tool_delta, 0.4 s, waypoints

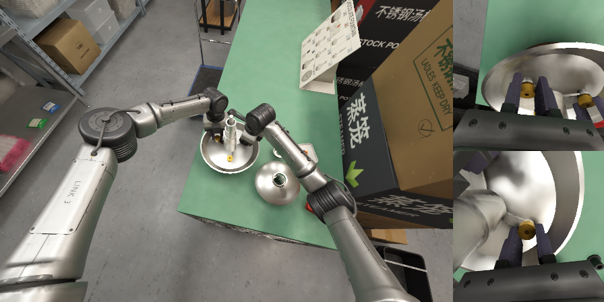R 82 626 354, -17 98 9, 44 0 90, 23. L -39 626 376, 1 98 -19, 100 0 7, 23. Base. Camera 715, 0 90 43, 100 0 0

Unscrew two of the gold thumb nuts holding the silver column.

R504509501518501407477 L496491501482500407477 B500500500
